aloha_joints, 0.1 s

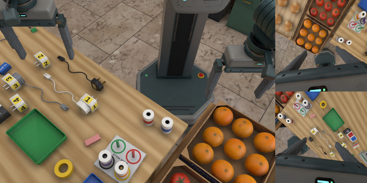R joints -20 126 22 93 123 -86 15, 527 -517 297, 0 0 -100, 0 -100 0, 128. L joints 103 14 -81 82 -79 103 -109, 624 9 246, 0 0 -100, 0 -100 0, 128. Torso joints 651. Camera 988 -252 788, -56 -1 -83, -1 100 0
[1.794, 0.238, -1.419, 1.438, -1.380, 1.797, -1.903, 1.00, -0.355, 2.199, 0.391, 1.623, 2.150, -1.507, 0.269, 1.00, 0.651]

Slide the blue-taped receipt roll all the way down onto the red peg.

[1.794, 0.236, -1.419, 1.435, -1.380, 1.798, -1.904, 0.69, -0.357, 2.199, 0.391, 1.621, 2.151, -1.507, 0.268, 1.00, 0.651]
